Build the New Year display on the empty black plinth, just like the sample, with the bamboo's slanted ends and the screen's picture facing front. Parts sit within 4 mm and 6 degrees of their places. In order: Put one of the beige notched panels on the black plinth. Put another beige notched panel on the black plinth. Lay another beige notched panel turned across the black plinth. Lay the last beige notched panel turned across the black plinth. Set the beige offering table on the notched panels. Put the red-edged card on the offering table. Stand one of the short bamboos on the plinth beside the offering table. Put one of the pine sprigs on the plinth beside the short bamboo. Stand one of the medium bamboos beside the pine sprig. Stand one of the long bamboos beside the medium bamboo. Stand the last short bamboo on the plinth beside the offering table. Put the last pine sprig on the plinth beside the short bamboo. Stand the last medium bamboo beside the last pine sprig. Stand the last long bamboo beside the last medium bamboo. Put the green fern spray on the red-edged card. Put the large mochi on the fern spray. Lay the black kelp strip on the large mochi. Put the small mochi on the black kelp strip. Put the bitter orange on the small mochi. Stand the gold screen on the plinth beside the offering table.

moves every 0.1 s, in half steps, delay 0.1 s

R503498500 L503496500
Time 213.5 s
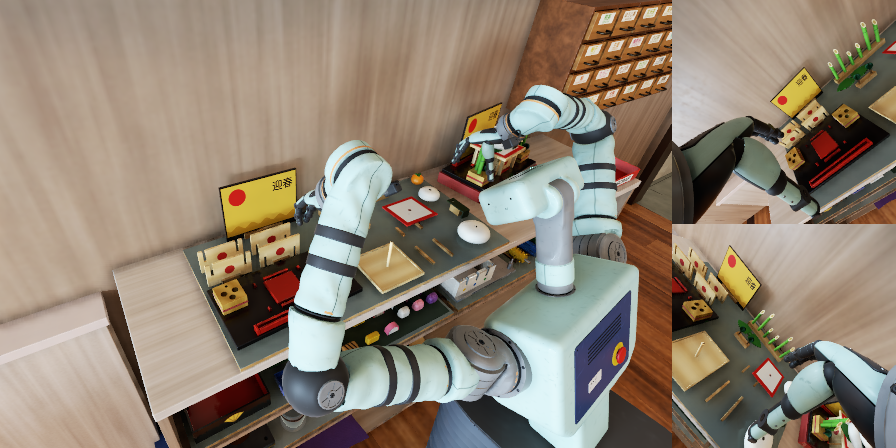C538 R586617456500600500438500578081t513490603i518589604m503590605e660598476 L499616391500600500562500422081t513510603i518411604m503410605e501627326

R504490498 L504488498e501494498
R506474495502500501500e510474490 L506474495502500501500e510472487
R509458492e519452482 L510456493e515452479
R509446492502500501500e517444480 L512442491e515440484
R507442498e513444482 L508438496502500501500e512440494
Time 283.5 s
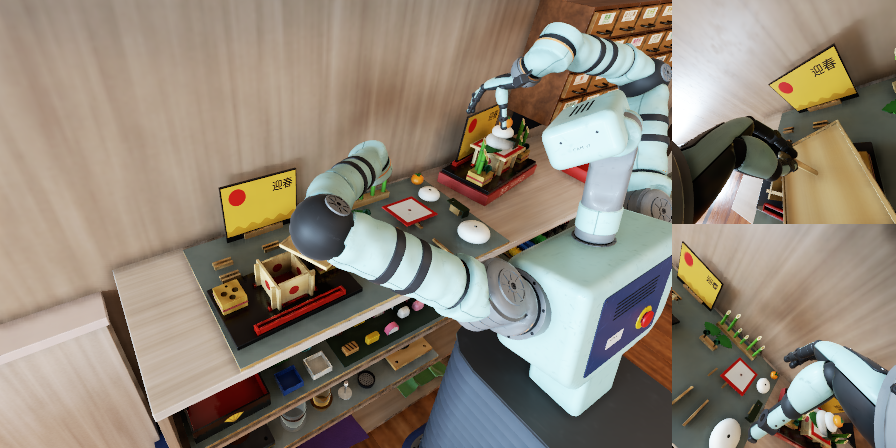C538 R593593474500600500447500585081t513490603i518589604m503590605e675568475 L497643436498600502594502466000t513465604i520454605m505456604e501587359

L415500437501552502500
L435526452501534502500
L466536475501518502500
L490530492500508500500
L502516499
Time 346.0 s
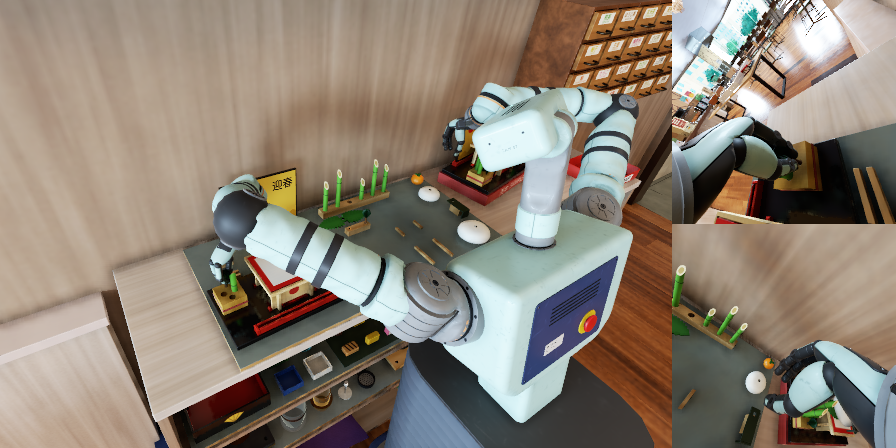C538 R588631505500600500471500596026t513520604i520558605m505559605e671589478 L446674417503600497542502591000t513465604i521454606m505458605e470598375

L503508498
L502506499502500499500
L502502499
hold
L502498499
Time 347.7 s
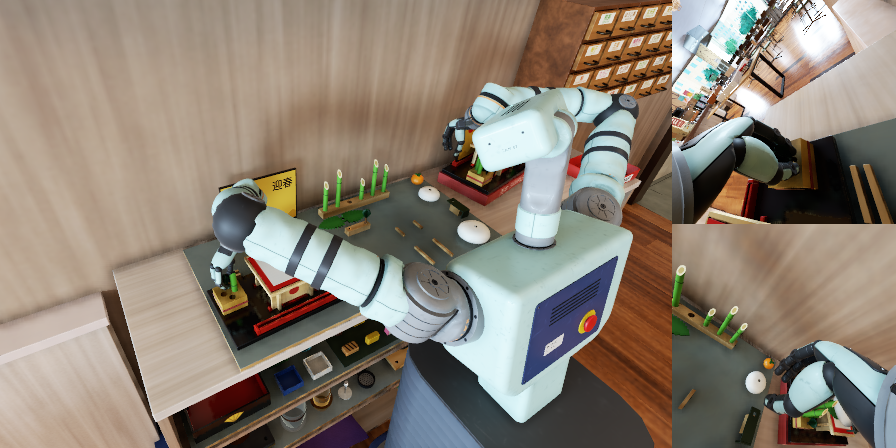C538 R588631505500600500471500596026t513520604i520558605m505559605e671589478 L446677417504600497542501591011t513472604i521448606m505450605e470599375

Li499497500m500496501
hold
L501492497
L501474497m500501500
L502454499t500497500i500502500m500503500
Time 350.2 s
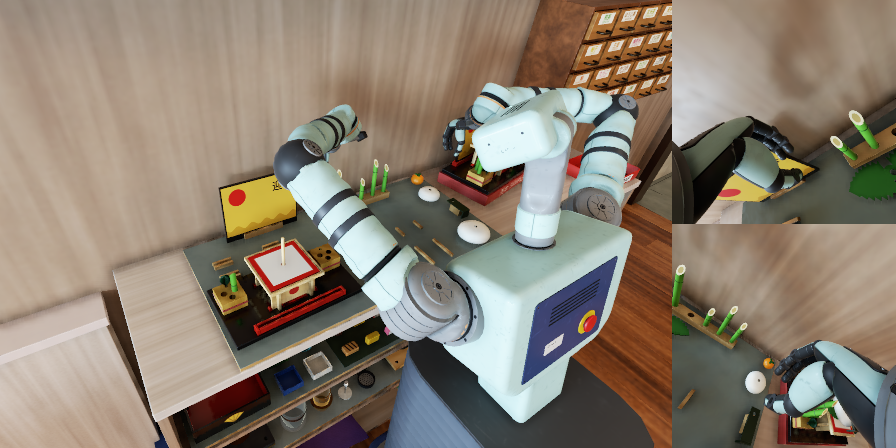C538 R589631506500600500471500596026t513520604i520558605m505559605e671589478 L496646495499600498566499425022t513478604i520444605m505444605e491591406

L522538536504520499500
L508534512504510499500
L500520500
L498506497
hold
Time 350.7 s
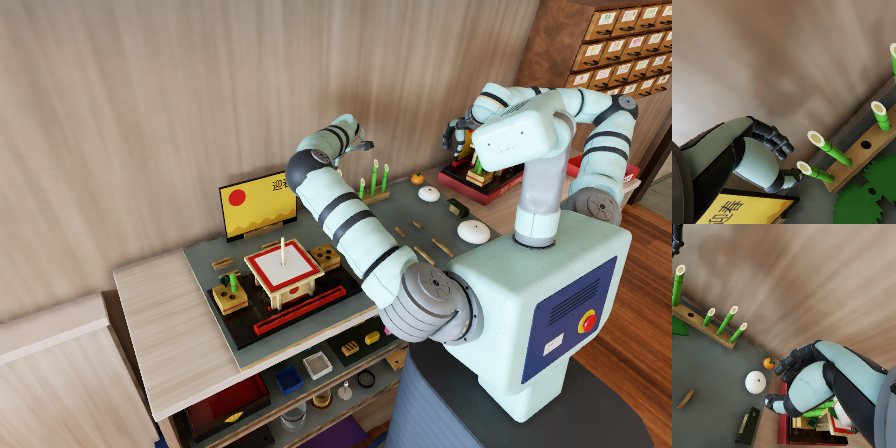C538 R589631506500600500471500596026t513520604i520558605m505559605e671589478 L502655505499600500552500414022t513478604i520444605m505444605e494599413

hold
hold
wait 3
L498498494
hold
hold
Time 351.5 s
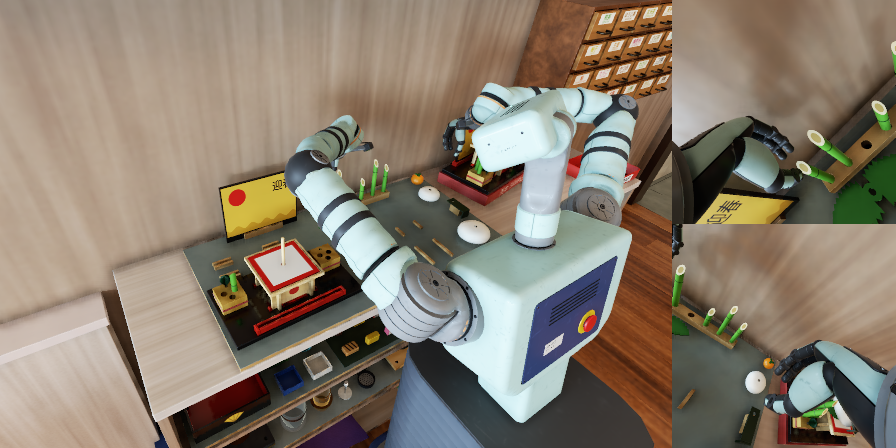C538 R589631506500600500471500596026t513520604i520558605m505559605e671589478 L502656504500600500552500415022t513478604i520444605m505444605e493599413

hold
L499510496
L499524496500498500500
L498534497
L501538497
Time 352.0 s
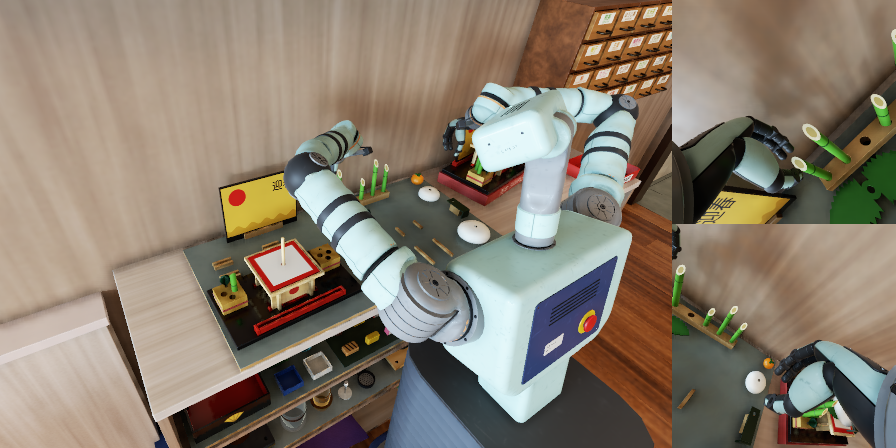C538 R589631506500600500471500596026t513520604i520558605m505559605e671589478 L502660504500600500553500415022t513478604i520444605m505444605e493601413

L501530497
L501518497
L501508497
hold
hold
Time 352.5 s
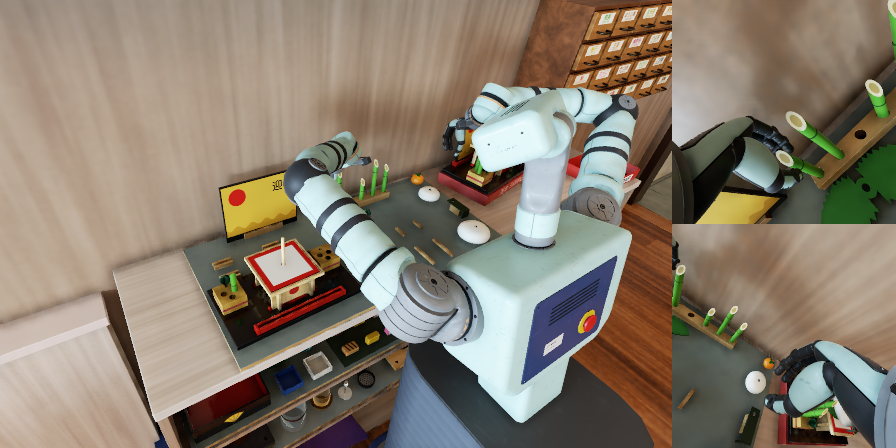C538 R589631506500600500471500596026t513520604i520558605m505559605e671589478 L502666504500600500553500415022t513478604i520444605m505444605e493605414

Lt500498500i500502500m500502500
Lt500496500i500504500m500504500
Lt500496500i500504500
Lt500496500i500504500m500504500
Lt500497500i500504500m500504500
Lt500497500i500504500m500504500
Lt500497500i500505500m500504500
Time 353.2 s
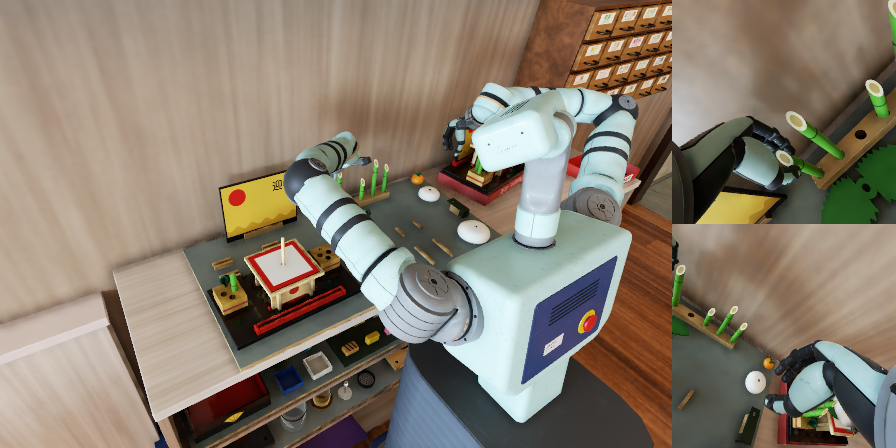C538 R589631506500600500471500596026t513520604i520558605m505559605e671589478 L502666504500600500553500415012t513473604i520449605m505449605e493605414

Lt500501500i500502500m500504500
Li500499500m500504500
Lt500497499i499502499m500500499
Lt501490498i499504499m500501499
Lt501489497i499505498
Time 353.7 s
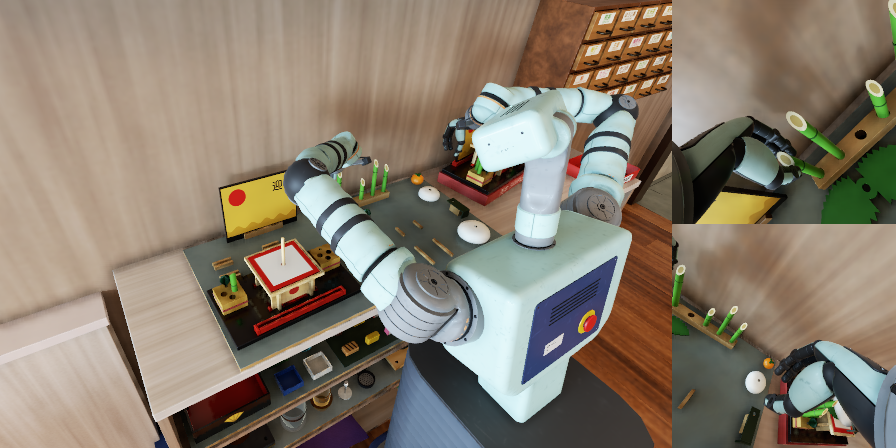C538 R589631506500600500471500596026t513520604i520558605m505559605e671589478 L502666504500600500553500415010t513474604i520451605m505453605e493605414

L499494496m500502499
L499484496t501492498i499506498m500503499
L501472497
L501466497
L501468497
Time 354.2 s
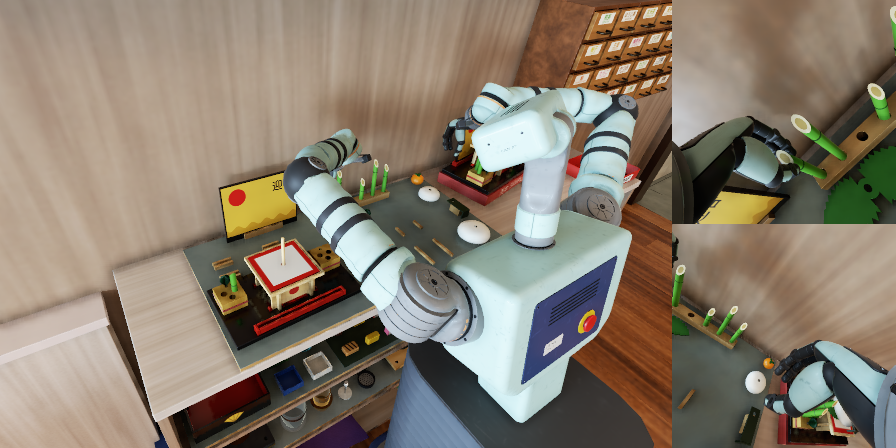C538 R589631506500600500471500596026t513520604i520558605m505559605e671589478 L502664504500600500553500415007t513471604i520451605m505452605e493603414

L501478497t501491497
Li499506498m500503498
hold
Lt501491497i499507498
Lm499504499
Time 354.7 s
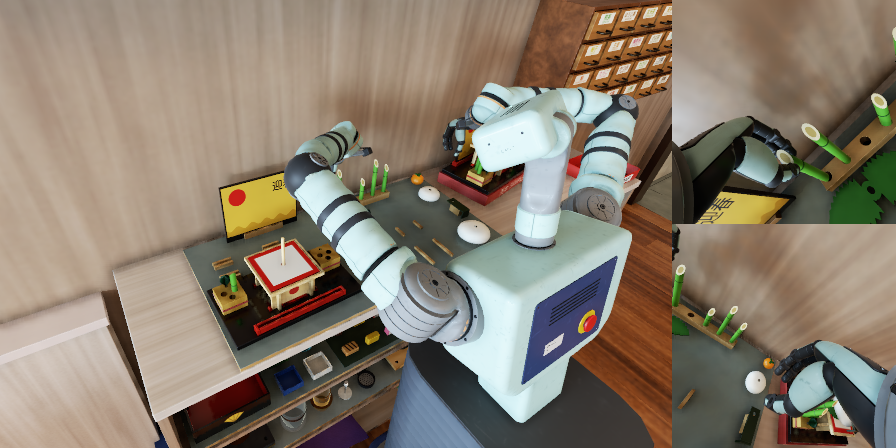C538 R589631506500600500471500596026t513520604i520558605m505559605e671589478 L502659504500600500553500415007t513471604i520451605m506452604e493601413

hold
L499494496500498500500t501490497
L497480492500494500500m500504498
L494464485500488500500
L484454465500478500500t502489497
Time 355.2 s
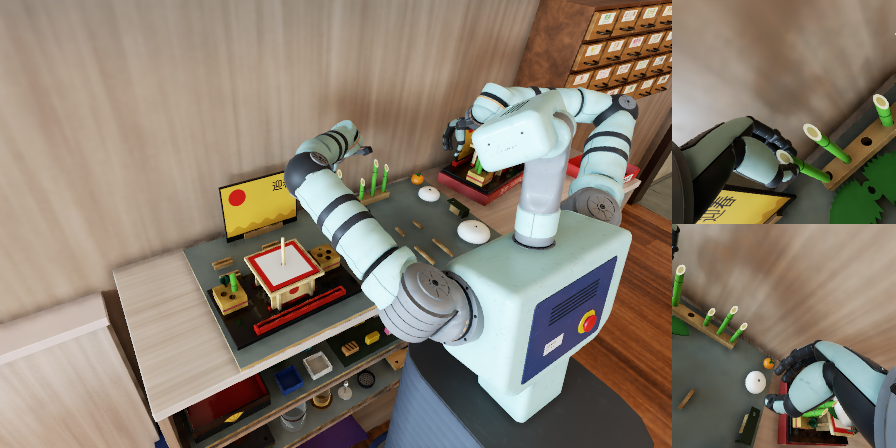C538 R589631506500600500471500596026t513520604i520558605m505559605e671589478 L501658504500600500554500416006t513471604i521452606m505453605e493600413

L469450444502466499500i498507497
L456454421500448500500
L449460407500432500500
L449464407500424500500
L452468414497420499500
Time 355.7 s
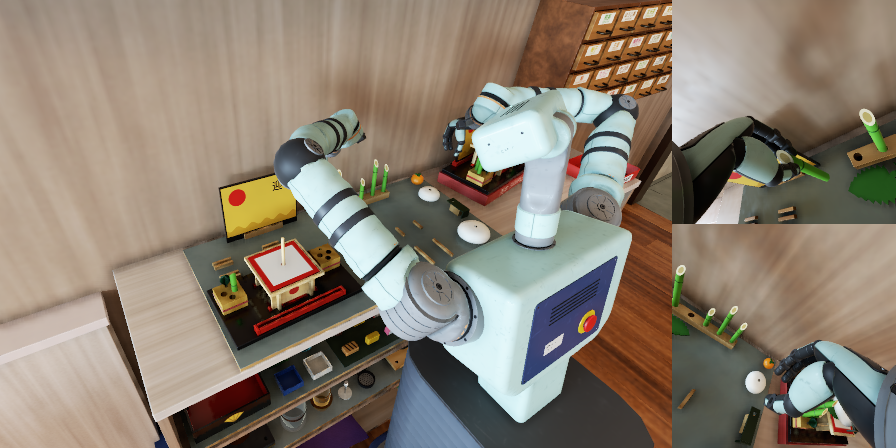C538 R589631506500600500471500596026t513520604i520558605m505559605e671589478 L492646488500600501583501444006t513471604i521452605m505453605e490588403

L456472421497420499500
L460474426498422501500
L461476428498420501500
L461476428498420501500
L462476429498422501500e503494498
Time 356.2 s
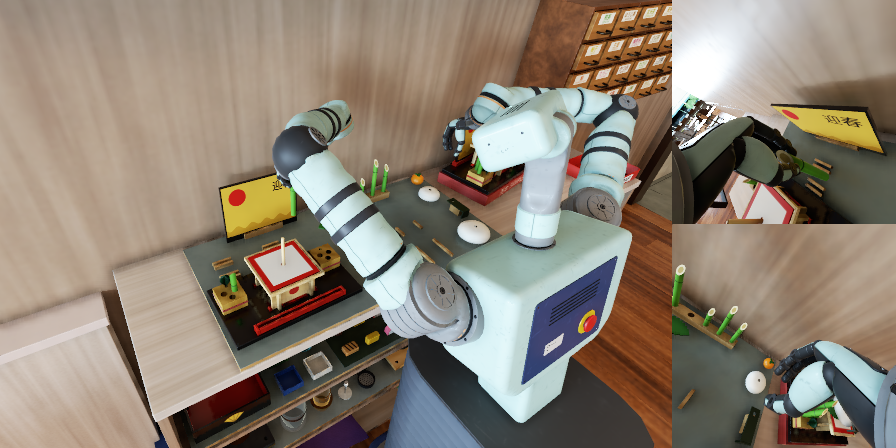C538 R589631506500600500471500596026t513520604i520558605m505559605e671589478 L479639467500600502599500517006t513471604i521452605m505453605e491580397

L463476431498420501500e503496501
L463476431498420501500e500498500
L463476431498422501500
L462476429498420501500
L461476428498420501500
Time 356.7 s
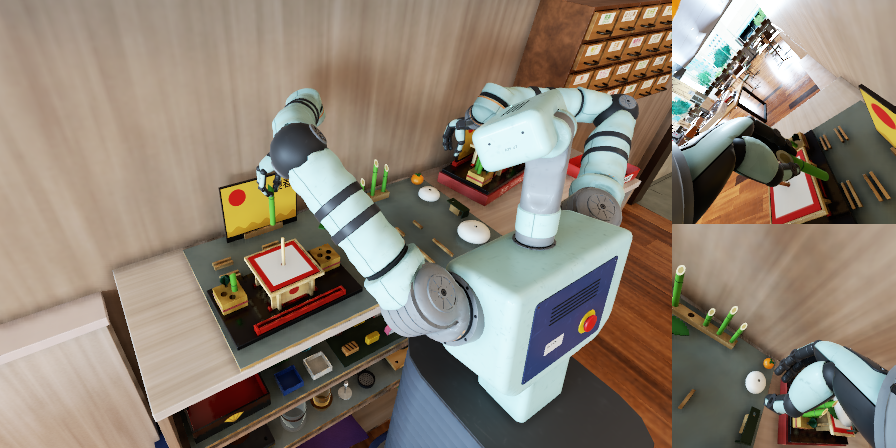C538 R589631506500600500471500596026t513520604i520558605m505559605e671589478 L468633448499600501561500579006t513471604i521452605m505453605e490577393

L458478424498422501500
L457478418497422499500
L453482413497422499500
L449490407498422501500
L450508408498432501500
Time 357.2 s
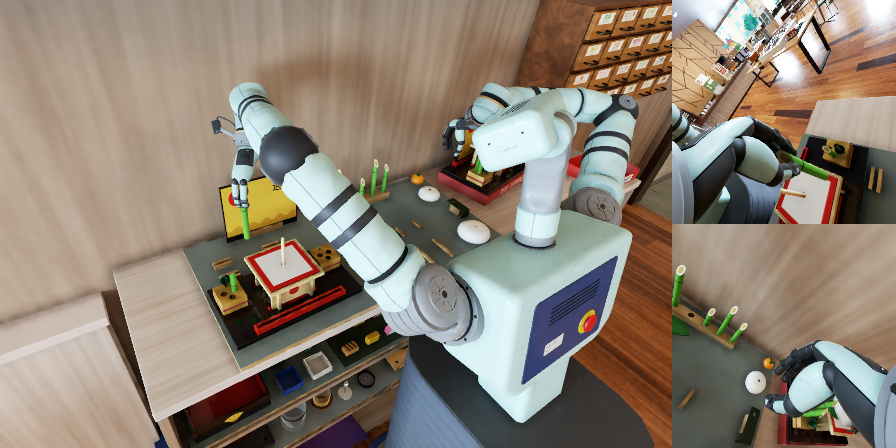C538 R589631506500600500471500596026t513520604i520558605m505559605e671589478 L456628428499600499490501599006t513471604i521452605m505453605e487576386

L456530417498444501500
L470550441498460501500
L485564467497474499500
L497576488e462562483
L501580497500496500500e467562486
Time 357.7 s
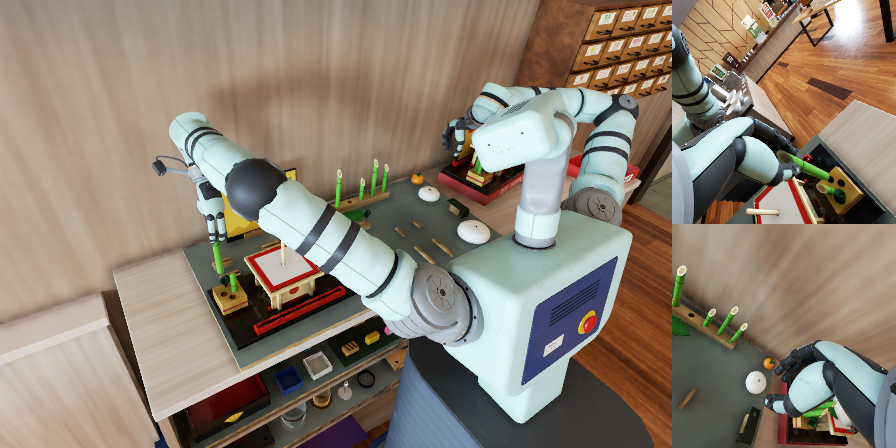C538 R588631505500600500471500596026t513520604i520558605m505559605e671589478 L445638410499600497445502584006t513471604i521452605m505453605e476584374

L501562497
L503538498
L503518498
L503504498
hold
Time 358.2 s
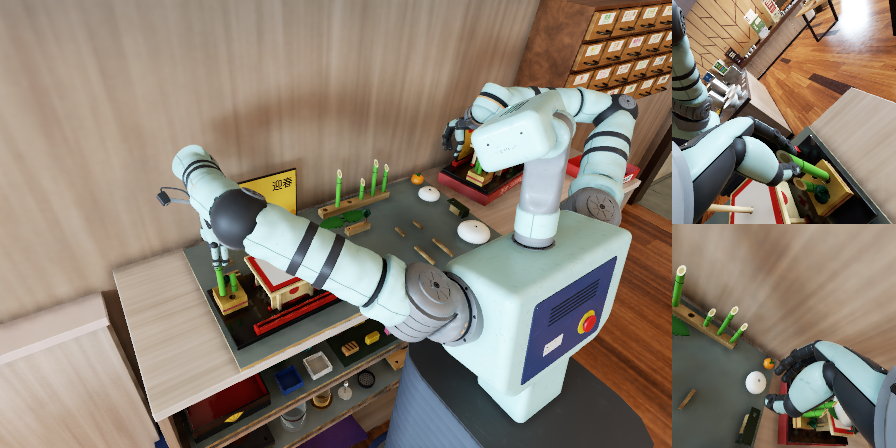C538 R588631505500600500471500596026t513520604i520558605m505559605e671589478 L445654410499600497444502583006t513471604i521452605m505453605e471595371

hold
hold
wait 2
L506498501
hold
hold
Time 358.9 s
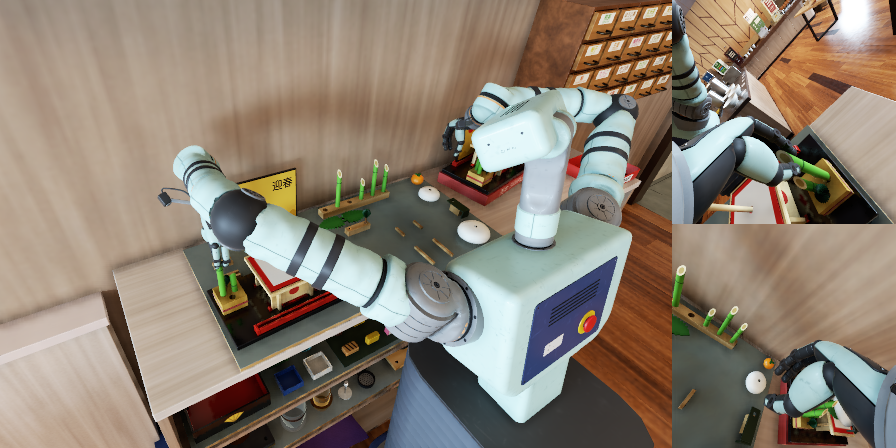C538 R588631505500600500471500596026t513520604i520558605m505559605e671589478 L445654410499600497444502583006t513471604i521452605m505453605e471595371

hold
L503496498503504501500
L503496498503506501500
L502496499502506499500
L502496499502506499500
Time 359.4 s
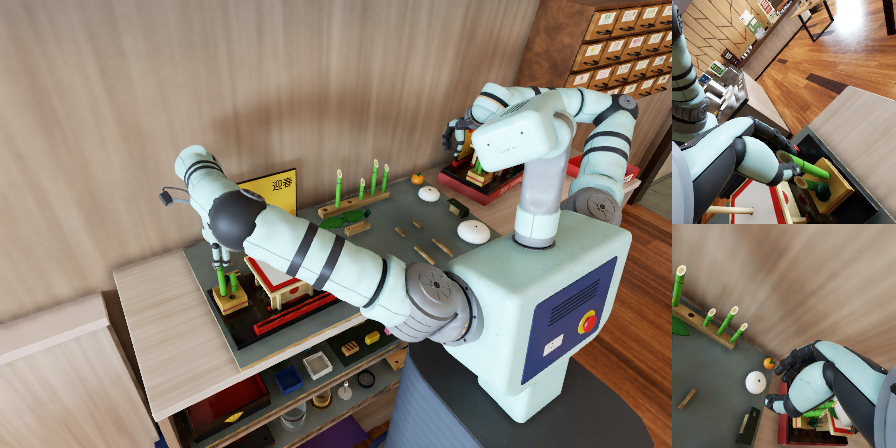C538 R588631505500600500471500596026t513520604i520558605m505559605e671589478 L446654410499600499446501584006t513471604i521452605m505453605e470595371

L502496499502504499500
Lt501489496i498508497m500503499
L503498498500502500500
hold
hold
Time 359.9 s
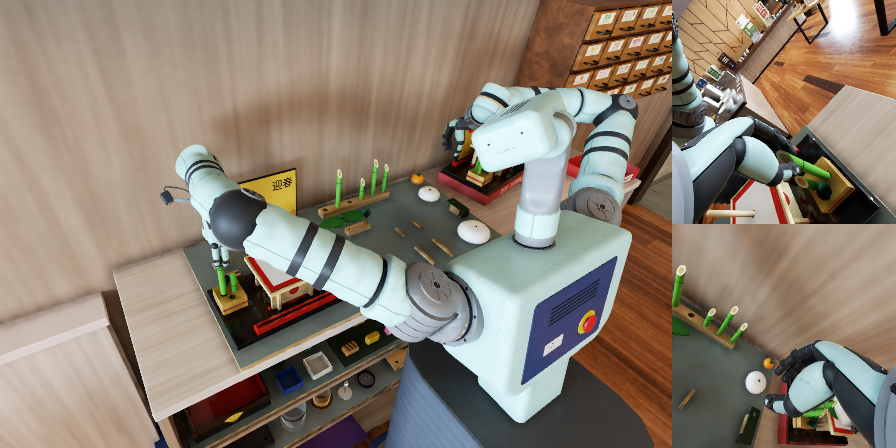C538 R588631505501600500471500596026t513520604i520558605m505559605e671589478 L446654410500600499449501586006t513471604i521452605m505453605e471594371

L502496499
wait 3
L502498496
L504498495
hold
hold
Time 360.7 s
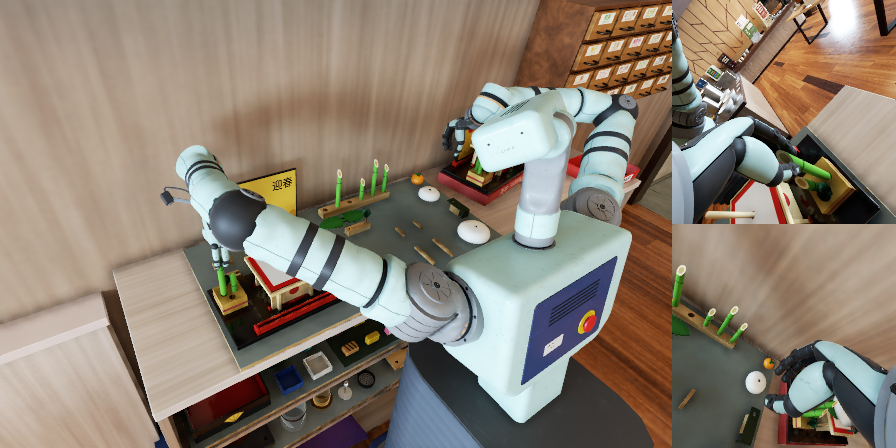C538 R588631505501600500471500596026t513520604i520558605m505559605e671589478 L446654410500600499449501586006t513471604i521452605m505453605e471594370

L502500499
L502502499
L502504499
L502506499
L502508499502498499500
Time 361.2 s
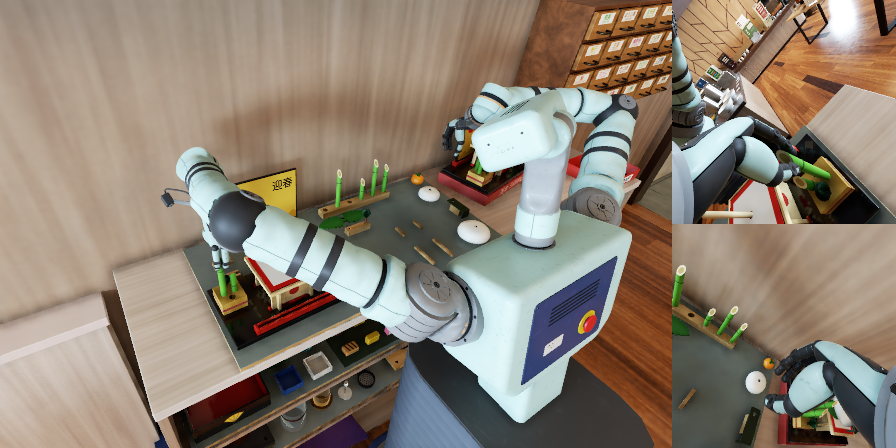C538 R588631505500600500471500596026t513520604i520558605m505559605e671589478 L446655410500600499449501586006t513471604i521452605m505453605e470595370

L501508497
L501508497
L502506499499500498500
L502506499
L502508499
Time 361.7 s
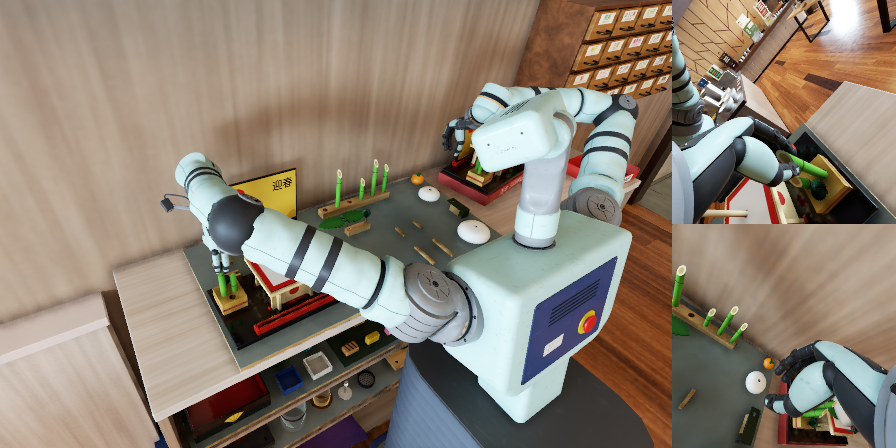C538 R588631505500600500471500596026t513520604i520558605m505559605e671589478 L445658410502600499448502586006t513471604i521452605m505453605e470597371

L502508499500498500500
L502506499
L502506499
L502508499
L501508497
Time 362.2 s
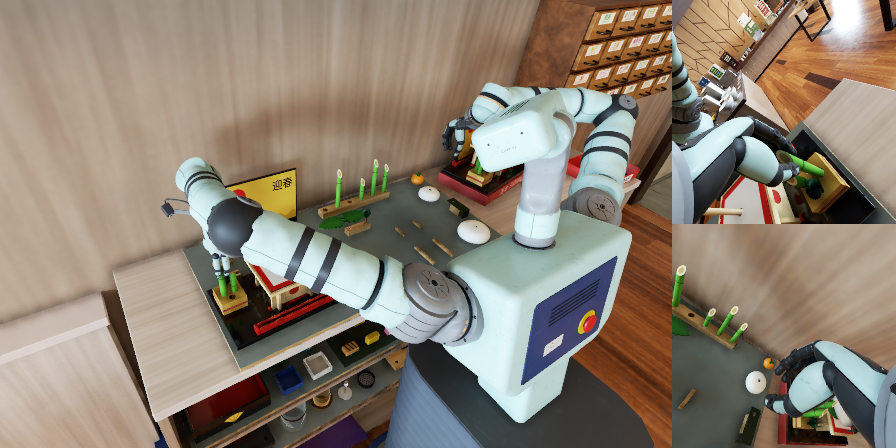C538 R588631505500600500471500596026t513520604i520558605m505559605e671589478 L445661410502600499448502585006t513471604i521452605m505453605e469599371

L501506497500500500500
L503502498
hold
L502498499
L502498499
hold
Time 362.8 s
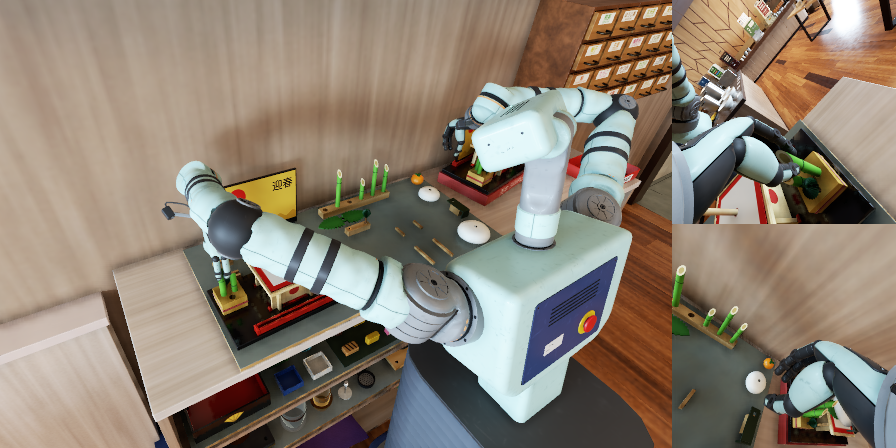C538 R589631505500600500471500596026t513520604i520558605m505559605e671589478 L445663410502600499448502585006t513471604i521452605m505453605e469600372

hold
Lt502492498i498507498m500503499
Lt501497499i499502499m500501499
Lt500501500i500499500m500499500
Lt500501500i500499500m500498500
Lt500502500i500498500m500498500
Lt500502500i500498500m500497500
Lt500506500i500493500m500493500
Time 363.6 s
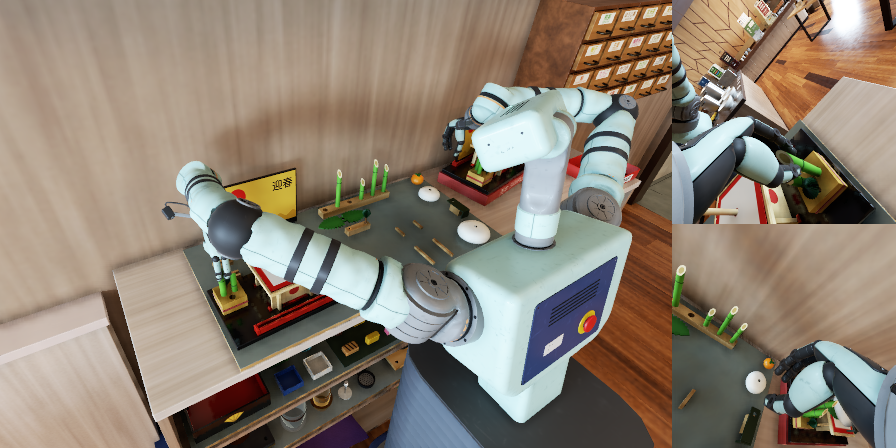C538 R588631505501600500471500596026t513520604i520558605m505559605e671589478 L445663410502600499448502585010t513473604i520450606m505451605e469600372

Lm500493500
Lt500503500
hold
hold
hold
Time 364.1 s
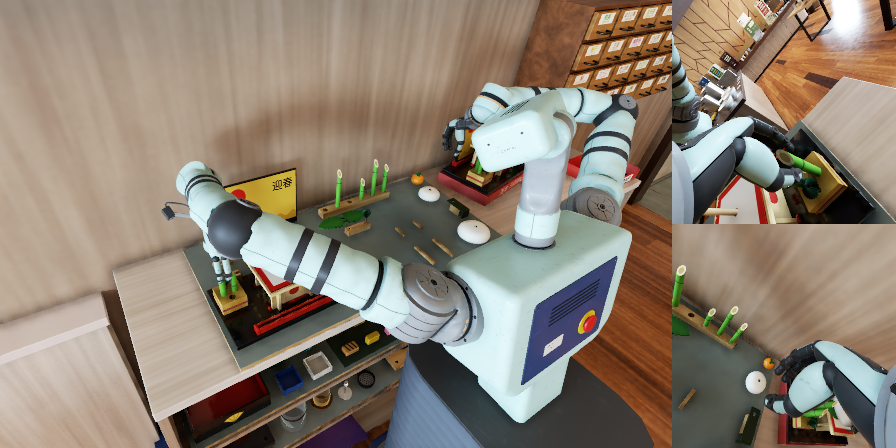C538 R588631505500600500471500596026t513520604i520558605m505559605e671589478 L445663410502600499448502585022t513478604i521443606m505444605e469600372

hold
L502476499
L503454498
L504442499500504500500
L507440507500508500500
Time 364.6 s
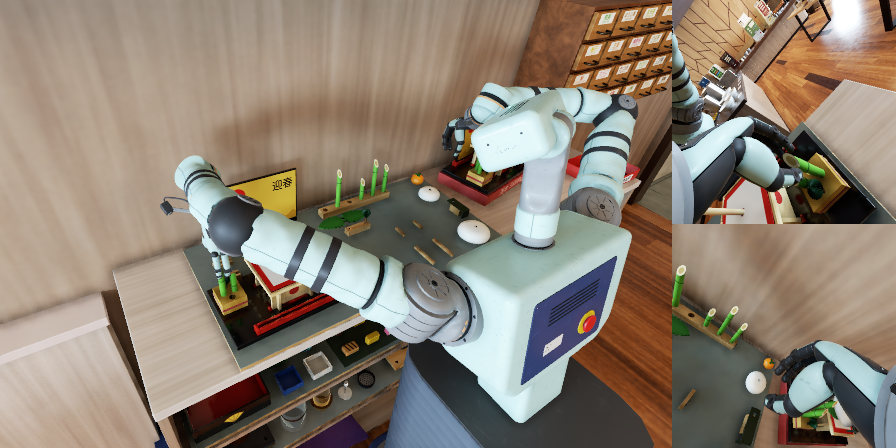C538 R588631506501600500471500596026t513520604i520558605m505559605e671589478 L445658410502600499448502585022t513478604i521443606m505443605e470597371

L518448524500516500500
L531460542500526500500
L545470566498544501500
L556478586498562501500
L559484588500572500500
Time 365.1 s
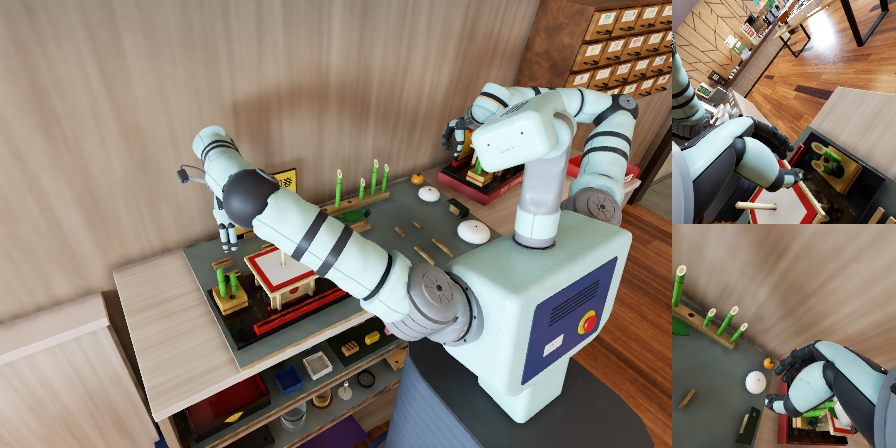C538 R588631505501600500471500596026t513520604i520558605m505559605e671589478 L452646420501600498468502595022t513478604i521443606m505443605e476588379

L555488581502576499500
L548488571502576499500
L545490566503574501500
L543492563503574501500
L541492561502576499500e518496524
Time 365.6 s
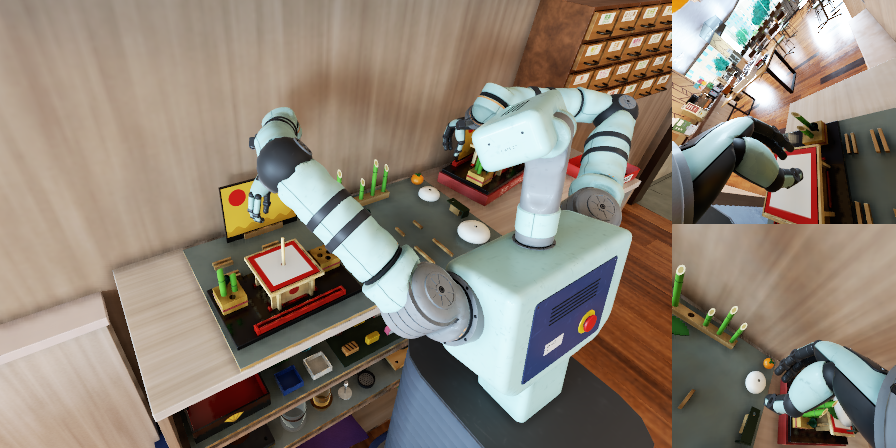C538 R589631506500600500471500596026t513520604i520558605m505559605e671589478 L466644442500600498539502592022t513478604i521443606m505443605e486583393

L540490560502576499500e512500518
L539492558503574501500
L539492558503574501500
L538490559502576499500
L536490557502576499500
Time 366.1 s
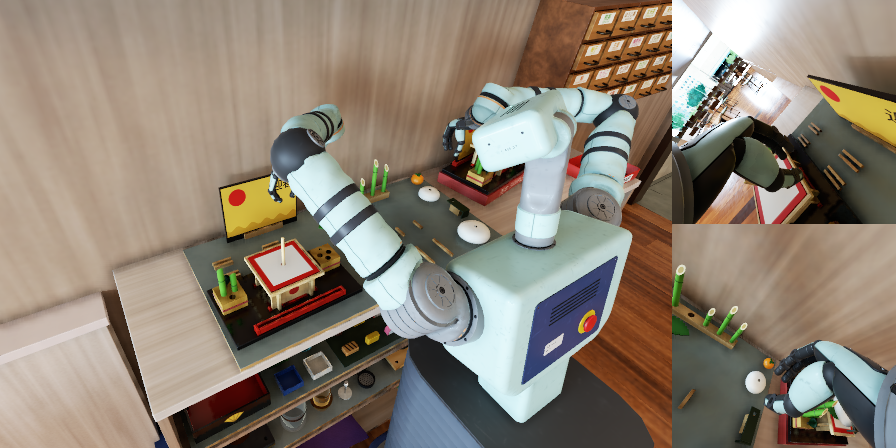C538 R589631506500600500471500596026t513520604i520558605m505559605e671589478 L478642459499600498591502542022t513478604i520443606m505443605e490581397

L536492557503574498500
L538492559503574498500
L538492559502576499500
L539492561502576499500
L541490564503574498500
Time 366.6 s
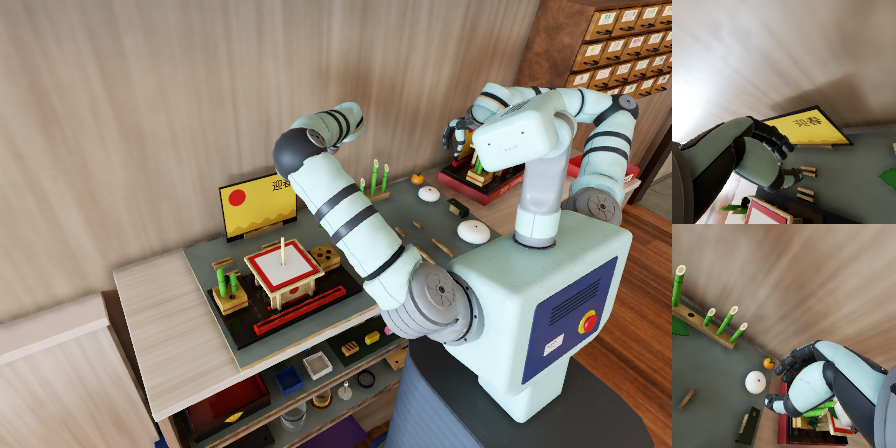C538 R589631506500600500471500596026t513520604i520558605m505559605e671589478 L489640476499600499596501470022t513478604i520443606m505443605e491582399

L544490569502574496500
L546492575501576497500
L550498582502574499500
L553506585503568498500
L545520573503554498500
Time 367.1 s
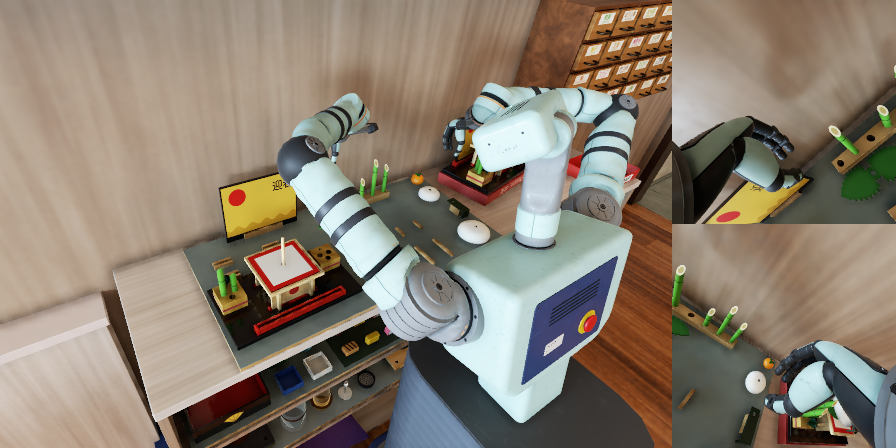C538 R589631506500600500471500596026t513520604i520558605m505559605e671589478 L504639497499600498552499414022t513478604i520443606m505443605e492590406

L533534555503538498500
L516538530503524498500
L504532509503512498500
L499518498502504499500
hold
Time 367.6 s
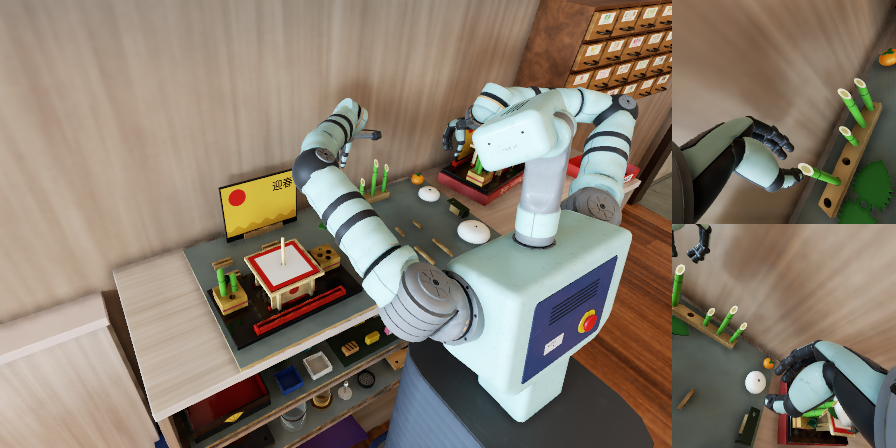C538 R589631506500600500471500596026t513520604i520558605m505559605e671589478 L512648511500600500520500402022t513478604i520443606m505443605e496600415

L499500496
hold
hold
hold
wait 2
L497496495
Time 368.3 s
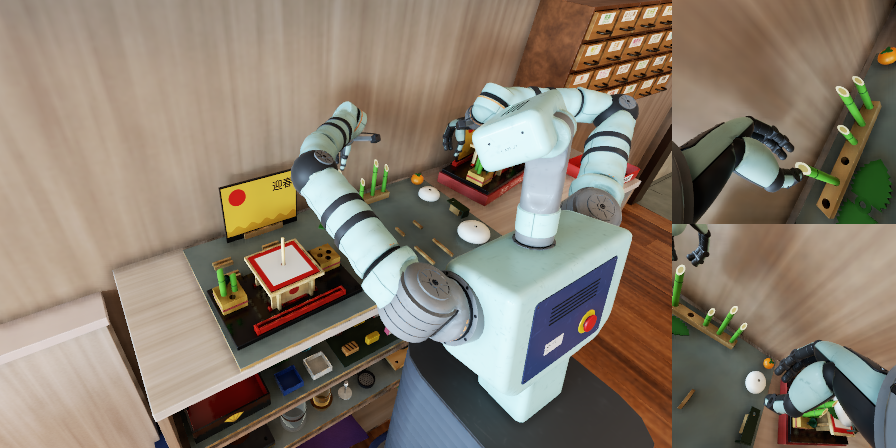C538 R589631506500600500471500596026t513520604i520558605m505559605e671589478 L512649511500600500520500402022t513478604i520443606m505443605e496601416

hold
L499498496
hold
hold
hold
L499510496
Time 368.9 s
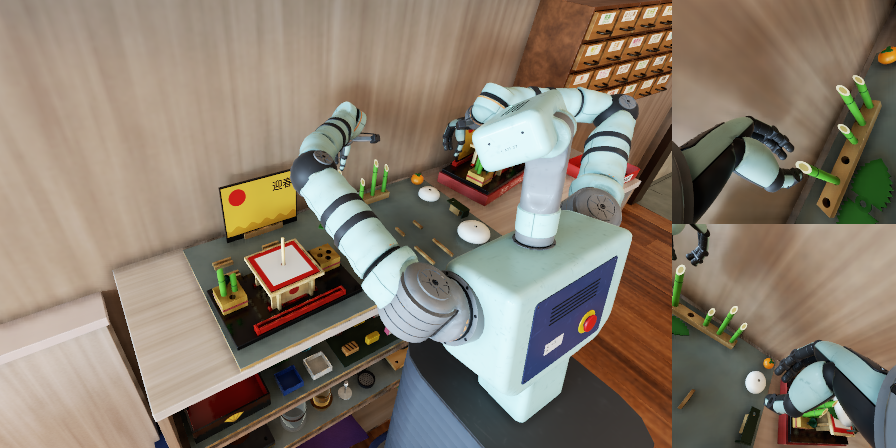C538 R589631506500600500471500596026t513520604i520558605m505559605e671589478 L512649510500600500520500402022t513478604i520443606m505443605e496601415

L499524496
L499534496
L501538497
L501532497
L499520496
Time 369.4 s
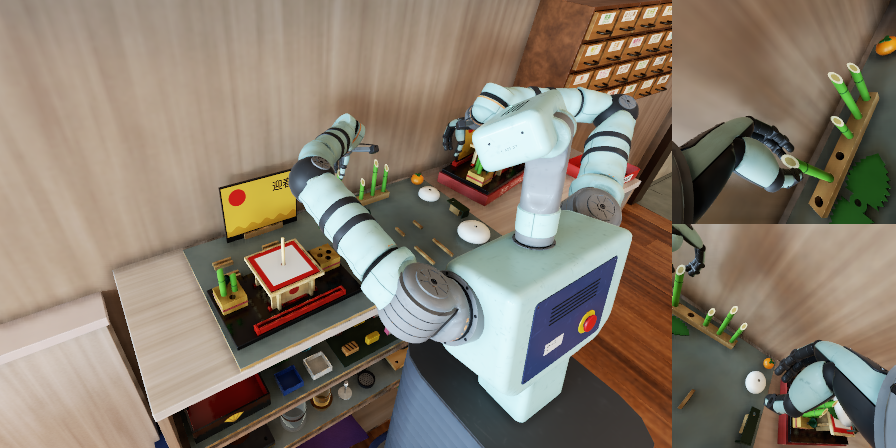C538 R589631506500600500471500596026t513520604i520558605m505559605e671589478 L512658510500600500520500402022t513478604i520443606m505443605e495605416

L499506496
hold
L501498497
Lt500495500i500506499m500504500
hold
Lt500495500i499506500m500504500
